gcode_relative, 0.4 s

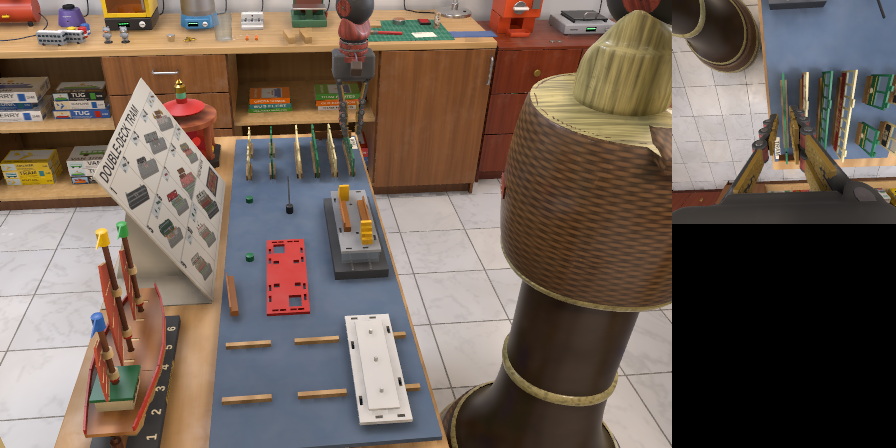R 539 -241 114, 0 2 -100, 96 27 0, 18. Base. Camera 362 1057 711, 13 -82 -56, -99 -17 1

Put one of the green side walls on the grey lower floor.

G91 G1 X4.5 Y-19.9 Z-12.8
